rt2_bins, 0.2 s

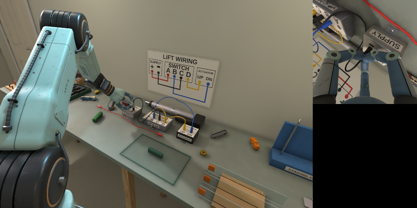R 552 237 925, 54 -47 -70, 37 88 -31, 0, tips 0 -10 133, 3 2 130, -10 5 134. Base. Camera -55 -287 1391, 74 45 -49, 53 -85 2

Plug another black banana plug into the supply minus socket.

0 128 127 130 128 128 128 250 128 128 128 128 128 128 128 128 128 128 128 128
